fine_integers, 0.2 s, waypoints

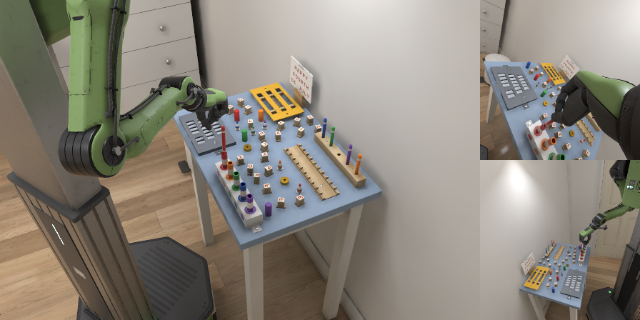R 261 -210 209, 13 0 -99, 99 1 13, 0, tips 16 27 125, 19 36 110, 5 30 100, -10 40 66. Base. Camera -436 -815 927, 58 44 -69, 57 -82 -4
26137,-20960,20905,21361,21643,1430,0,1563,2687,12469,1896,3597,11013,517,2997,9954,-1000,4039,6558,0,0,0

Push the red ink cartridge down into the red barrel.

26155,-20953,20801,21353,21657,1494,0,1462,2907,12433,1900,3296,10511,508,2724,9219,-999,4020,6523,1,-1,3
